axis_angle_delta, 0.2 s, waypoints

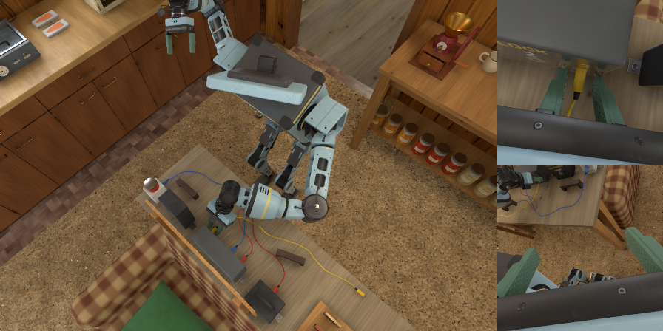R 229 -369 367, 58 48 -66, 35 -88 -33, 110. L 631 165 54, 55 -1 -83, -2 -100 -1, 32. Base. Camera 765 553 1308, -31 -34 -89, -67 74 -5

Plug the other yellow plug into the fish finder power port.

right position: 0.0 0.0 0.0
left position: -0.1 0.0 0.3
